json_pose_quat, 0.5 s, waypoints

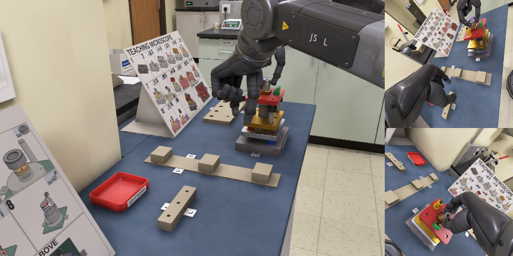R 427 -2 188, -2 5 -100, 96 27 -1, 18, tips 14 29 125, 24 61 126, 7 63 125, -10 42 58, -22 41 53. L 418 300 202, 0 0 -100, -71 71 0, 17, tips 15 -24 124, 15 -69 126, 6 -43 74, -10 -40 66, -21 -39 60. Base. Camera 265 906 439, 36 -84 -40, -92 -38 -2
{"right": {"position": [0.427, -0.002, 0.188], "rotation": [0.022, -0.602, -0.798, -0.013], "gripper": 0.018, "thumb": [0.014, 0.029, 0.125], "index": [0.024, 0.061, 0.126], "middle": [0.007, 0.063, 0.125], "ring": [-0.010, 0.042, 0.058], "little": [-0.022, 0.041, 0.053]}, "left": {"position": [0.418, 0.300, 0.202], "rotation": [0.003, 0.383, -0.924, 0.001], "gripper": 0.017, "thumb": [0.015, -0.024, 0.124], "index": [0.015, -0.069, 0.126], "middle": [0.006, -0.043, 0.074], "ring": [-0.010, -0.040, 0.066], "little": [-0.021, -0.039, 0.060]}, "base": [0.000, 0.000, 0.000]}

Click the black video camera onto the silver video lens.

{"right": {"position": [0.451, -0.053, 0.205], "rotation": [0.017, -0.602, -0.798, -0.013], "gripper": 0.041, "thumb": [0.015, 0.019, 0.125], "index": [0.024, 0.073, 0.126], "middle": [0.007, 0.075, 0.125], "ring": [-0.010, 0.039, 0.063], "little": [-0.021, 0.039, 0.057]}, "left": {"middle": [0.006, -0.043, 0.073], "little": [-0.021, -0.040, 0.059]}}
